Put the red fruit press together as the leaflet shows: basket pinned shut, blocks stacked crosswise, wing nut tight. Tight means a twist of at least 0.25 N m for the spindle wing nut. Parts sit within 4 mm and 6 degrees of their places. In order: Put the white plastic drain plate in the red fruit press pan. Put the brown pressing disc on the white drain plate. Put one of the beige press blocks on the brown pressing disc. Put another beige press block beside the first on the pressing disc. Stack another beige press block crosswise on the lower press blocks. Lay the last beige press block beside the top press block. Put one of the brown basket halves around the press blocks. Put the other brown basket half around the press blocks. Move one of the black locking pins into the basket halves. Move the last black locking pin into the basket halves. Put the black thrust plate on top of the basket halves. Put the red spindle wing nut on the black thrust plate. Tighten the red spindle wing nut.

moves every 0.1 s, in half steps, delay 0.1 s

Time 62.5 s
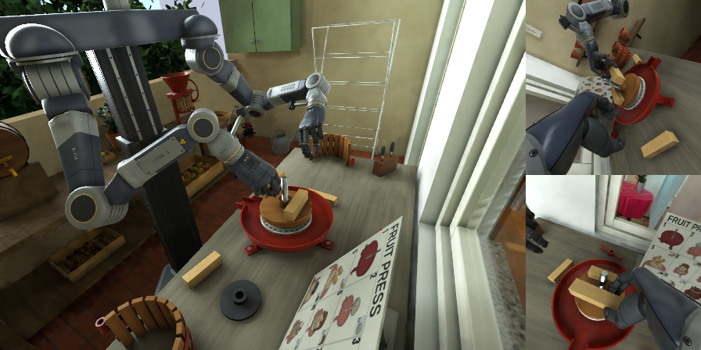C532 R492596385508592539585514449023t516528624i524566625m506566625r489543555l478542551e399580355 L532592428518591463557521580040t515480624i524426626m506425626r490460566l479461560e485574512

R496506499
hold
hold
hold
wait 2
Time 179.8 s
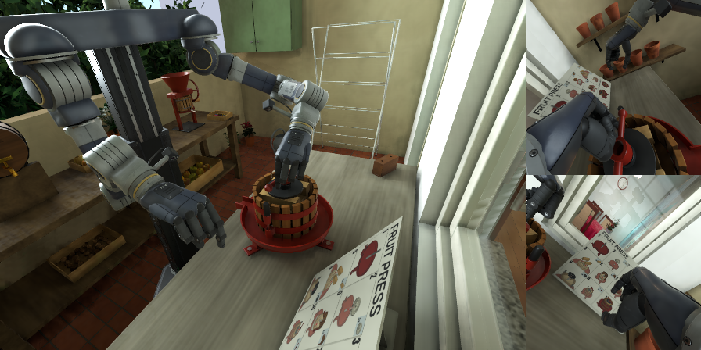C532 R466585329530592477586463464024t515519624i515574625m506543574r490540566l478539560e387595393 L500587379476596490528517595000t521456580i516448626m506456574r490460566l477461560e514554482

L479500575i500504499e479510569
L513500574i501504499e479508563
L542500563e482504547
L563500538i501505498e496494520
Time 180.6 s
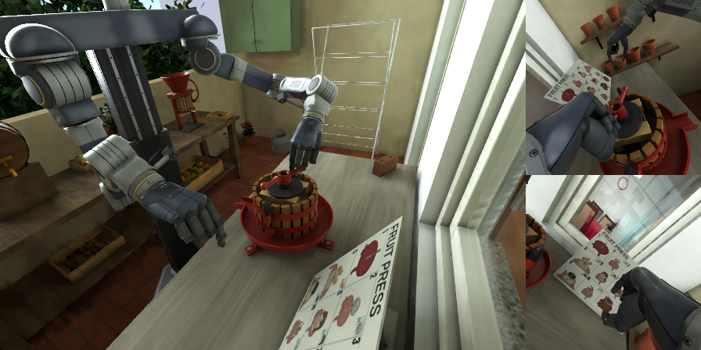C532 R466585329530592476586463464024t515519624i515574625m506543574r490540566l478539560e388595393 L515588392475596490528517594000t521456580i518456623m506456574r490460566l477461560e512554492

L500500424i499499501
L468500432
L440498446i499497501
L432498471i499497501e500502487
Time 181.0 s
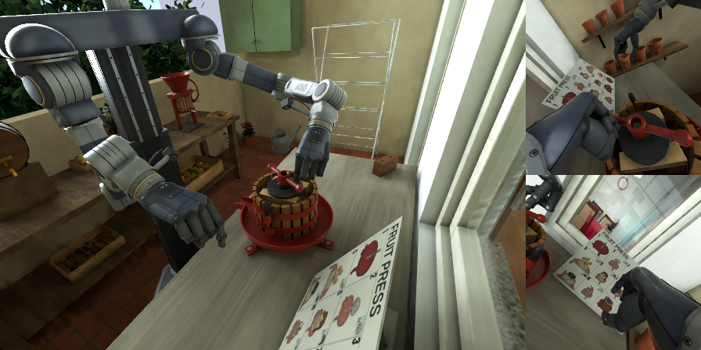C532 R466585329530592476586463464024t515519624i515574625m506543574r490540566l478539560e388595393 L512588378475596490528517595000t521456580i518456623m506456574r490460566l477461560e515553482

L436498495i499496501
L450498511
L463500517
L477500518i499496501
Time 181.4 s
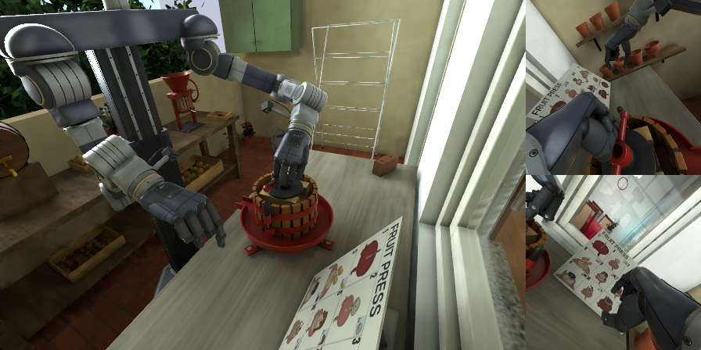C532 R466585329530592476586463464024t515519624i515574625m506543574r490540566l478539560e387595393 L500588377475596490528517595000t521456580i517453624m506456574r490460566l477461560e514554482

L485500514i499496501
L491498508i500501500
hold
hold
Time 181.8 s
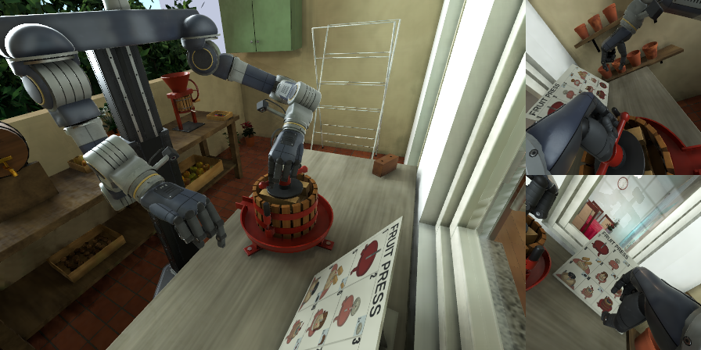C532 R466585329530592477586463464024t515519624i515574625m506543574r490540566l478539560e387595393 L498588380475596490528517595000t521456580i517449625m506456574r490460566l477461560e513555485

L493500508i501504498
L489500513i501505498
L489498515i501505498
L491498514i501506498
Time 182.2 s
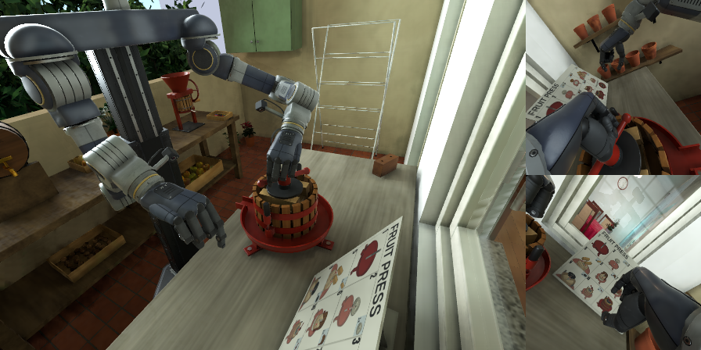C532 R466585329530592477586463464024t515519624i515574625m506543574r490540566l478539560e387595393 L497588381475596490528517595000t521456580i517451624m506456574r490460566l477461560e512556487

L494498511i500502499
L495498509i500504498
Li501505498
Li502511496
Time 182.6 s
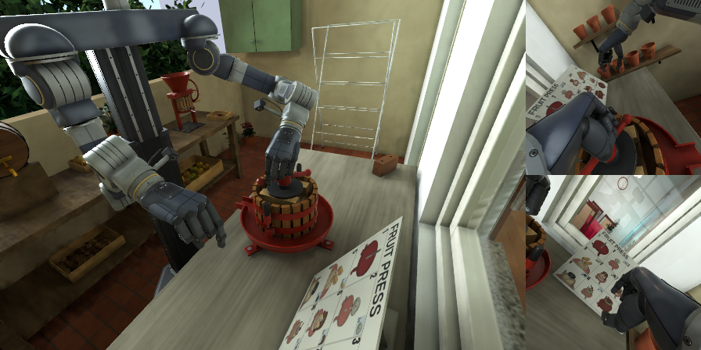C532 R466585329530592477586463464024t515519624i515574625m506543574r490540566l478539560e387595393 L496588383475596490528517595000t521456580i517450625m506456574r490460566l477461560e512556488

Li502512495
Li502513495
Li502509496
L497498508i502510496e503494505
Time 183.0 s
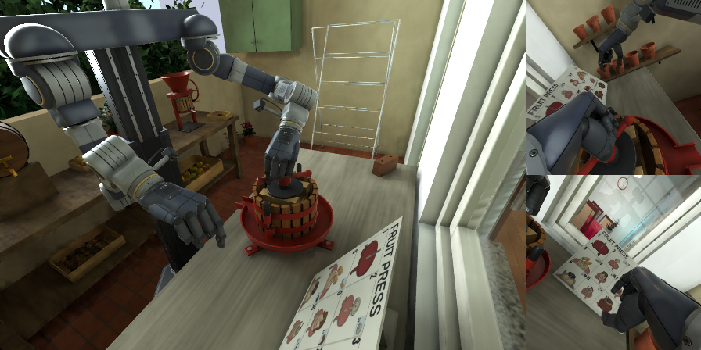C532 R466585328530592477586463464024t515519624i515574625m506543574r490540566l478539560e387595393 L496588382475596490528517595000t521456580i517454624m506456574r490460566l477461560e512556488

L496498513i502512495
L495498515i502511495
L495498515i501512494
L496498513
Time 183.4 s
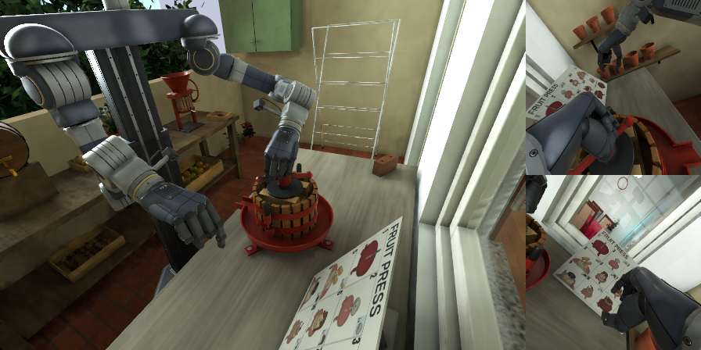C532 R466585328530592477586463464024t515519624i515574625m506543574r490540566l478539560e387595393 L495588384475596489528517595000t521456580i517453624m506456574r490460566l477461560e512556490

L498498512i503514494
hold
Li502513494
hold
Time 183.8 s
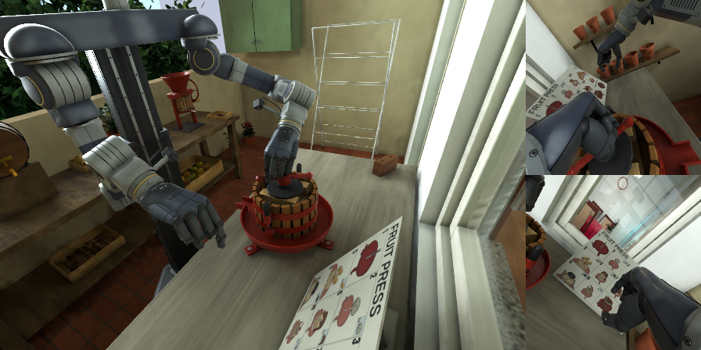C532 R466585328530592477586463464024t515519624i515574625m506543574r490540566l478539560e387595393 L495588384475596489528518595000t521456580i517453624m506456574r490460566l477461560e511556490

Li502511495
L498498506i502511495
L502494494
L505486485i500512494
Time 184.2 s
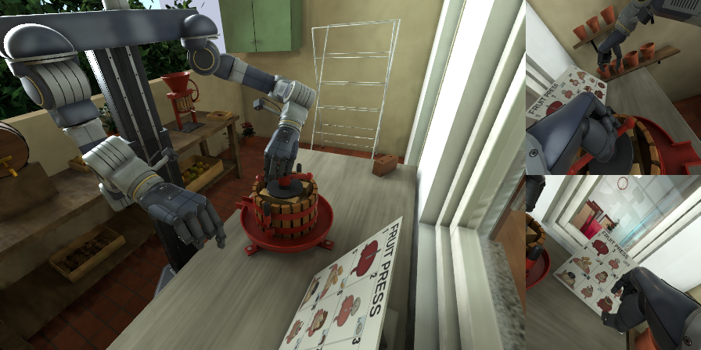C532 R466585328530592477586463464024t515519624i515574625m506543574r490540566l478539560e387595393 L496588384475596490528517595000t521457580i520455623m506456574r490460566l477461560e512556490

L509458492499498497500i500509495
L510436508499492497500i500504498e515468507
L524440529497480497500i499495503e504472539
L539458547496470494500i498492504e489484564
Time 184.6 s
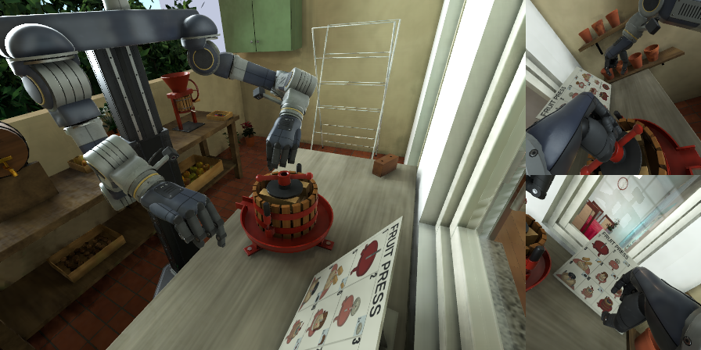C532 R466585329530592477586463464024t515519624i515574625m506543574r490540566l478539560e387595393 L499578385478597487521518596000t521457581i519461621m506456574r490460566l477461560e514550492

L544470557494466494500i498492503e477494575
L543474559494466494500i499496502e473496573
L544478557494466492500
L544482557496466492500i500498501
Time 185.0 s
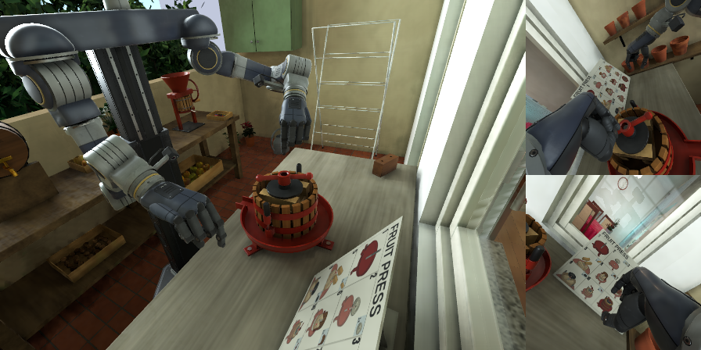C532 R466585329530592476586463464024t515519624i515574625m506543574r490540566l478539560e388595393 L510572397488597478497522598000t521456580i518454624m506456574r490460566l477461560e508549508

L545486555496464492500
L545490555497464491500e461502552
L542494556499466491500e463498549
L542496556499466491500e461504542
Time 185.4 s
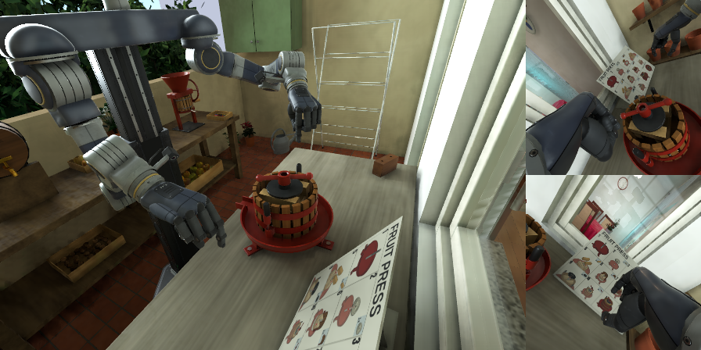C532 R466585329530592476586463464024t515519624i515574625m506543574r490540566l478539560e388595393 L519570407498596474475525594000t521456580i518453624m506456574r490460566l477461560e502550517

L543500554499466489500e460508537
L543502554499464489500e460510531
L543504554499464491500e460514525
L543508554499466491500
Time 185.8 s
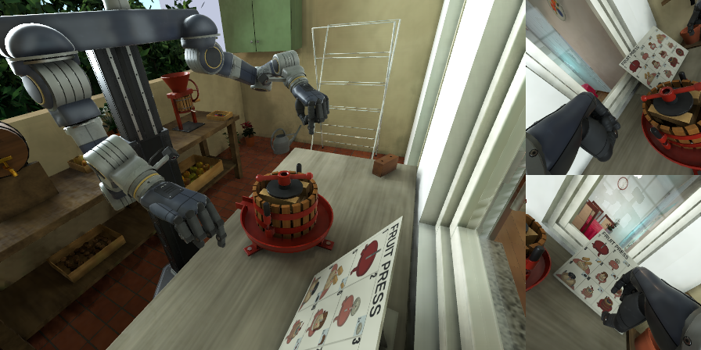C532 R466585329530592476586463464024t515519624i515574625m506543574r490540566l478539560e388595393 L530570420512596474453529584000t521456580i518453624m506456574r490460566l477461560e493552526

L543514554501466490500
L543518554501464490500
L544524553501464490500
L544530553501466490500
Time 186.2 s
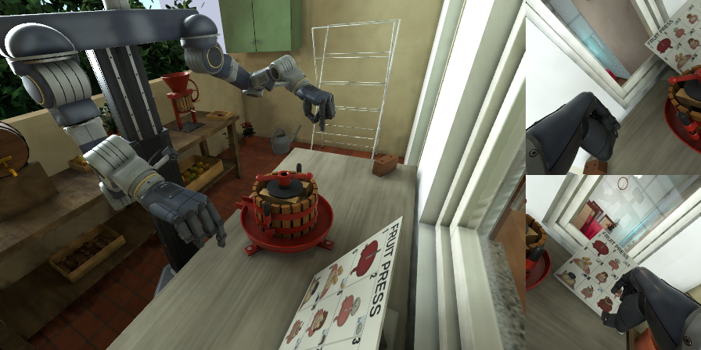C532 R466585329530592476586463464024t515519624i515574625m506543574r490540566l478539560e388595393 L541574432525594479435533569000t521456580i518453624m506456574r490460566l477461560e483558529

L542536550503468492500e465538492
L537538546503468492500e468538487
L530532537503474492500
L521524526502482494500
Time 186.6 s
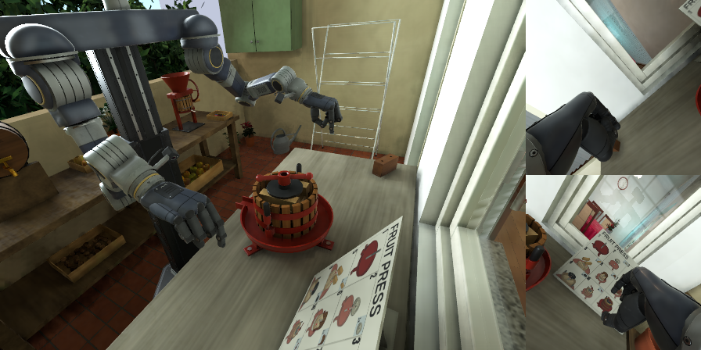C532 R466585329530592476586463464024t515519624i515574625m506543574r490540566l478539560e388595393 L551582443535593488422537550000t521456580i518453624m506456574r490460566l477461560e473568527

L511514516501490496500
L505508510501494498500
L501502504
hold
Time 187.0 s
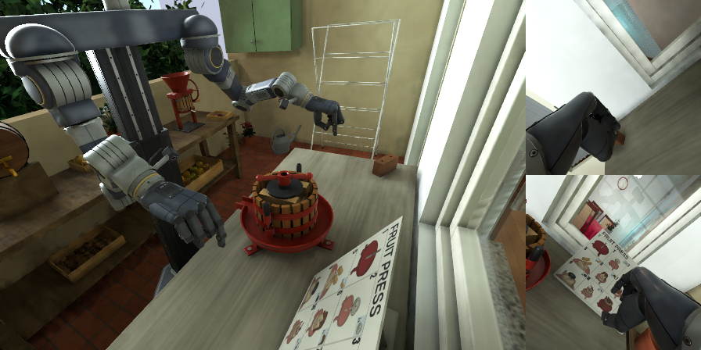C532 R466585329530592476586463464024t515519624i515574625m506543574r490540566l478539560e388595393 L553585446537592490420538546000t521456580i518453624m506456574r490460566l477461560e471570526

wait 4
L496498499
hold
hold
hold
Lt500499502i499496501m500500501
Lt499501516i499486504m500499510r500501505l500501501
Lt497518537i498466504m498487533r500498526l501503514
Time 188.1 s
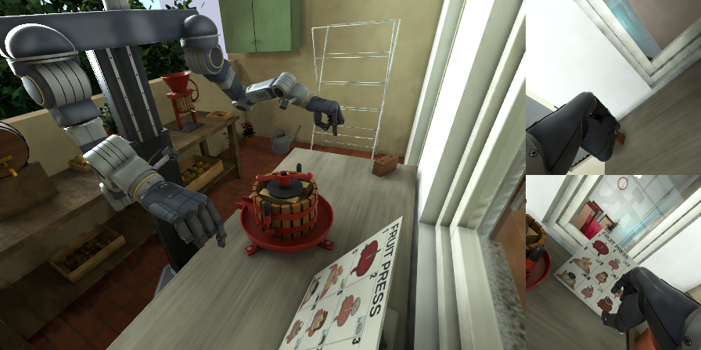C532 R466585329530592476586463464024t515519624i515574625m506543574r490540566l478539560e388595393 L553585445537592490420537546000t521456582i517452625m506456575r490460566l477461560e471571525

Lt495546540i501451501m498457547r498472551l499490538
Lt496550525i503459498m498443537r498444548l495457546
Lt498536506i505476496m500452515r498444527l494435526
Lt499517498i503487497m500481501r500465505l496451505
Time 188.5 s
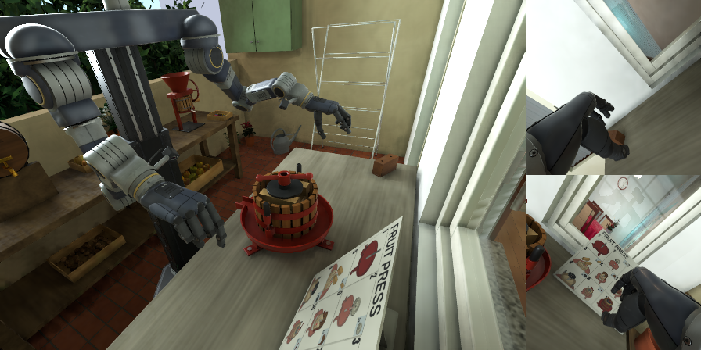C532 R466585329530592476586463464024t515519624i515574625m506543574r490540566l478539560e388595393 L553585445537592490420537546088t516505625i519401626m504402626r487412624l473422610e471571525

Lm500492499r500485498l500478494
Lm500496500r500490498l500491495
hold
Lt500501500l500498499
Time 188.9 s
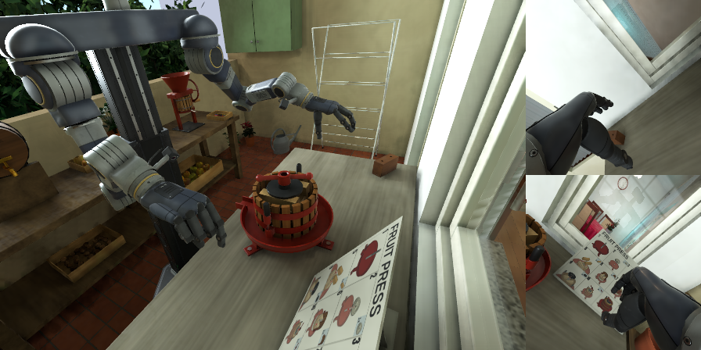C532 R466585329530592476586463464024t515519624i515574625m506543574r490540566l478539560e388595393 L553585445537592490420537546096t515512623i521396625m504394625r487394622l472397602e471571525

hold
hold
Ll500499500
hold
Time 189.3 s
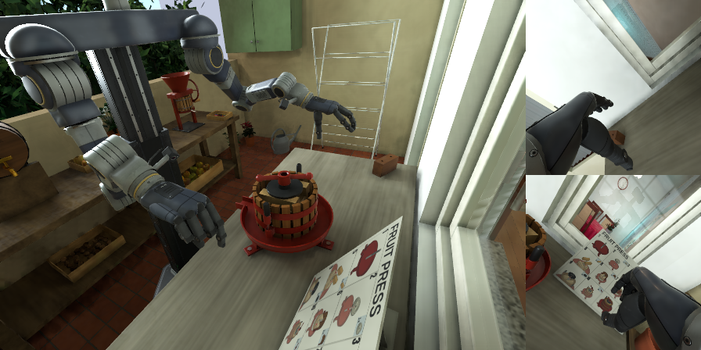C532 R466585329530592476586463464024t515519624i515574625m506543574r490540566l478539560e388595393 L553585445537592490420537546096t515512623i521396625m504394625r487393622l472397603e471571525

hold
Ll500499500
hold
hold
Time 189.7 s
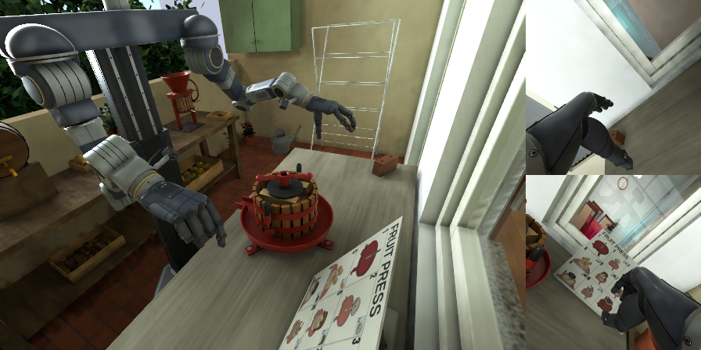C532 R466585329530592476586463464024t515519624i515574625m506543574r490540566l478539560e388595393 L553585445537592490420537546096t515512623i521396625m504394625r487393622l472396603e471571525

hold
hold
hold
hold
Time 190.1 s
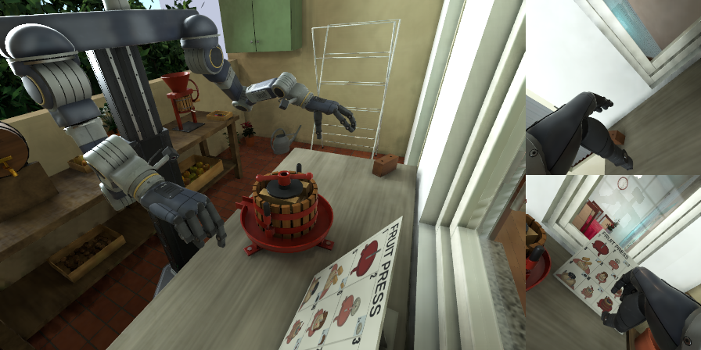C532 R466585329530592476586463464024t515519624i515574625m506543574r490540566l478539560e388595393 L553585445537592490420537546096t515512623i521396625m504394625r487393622l472397603e471571525

done
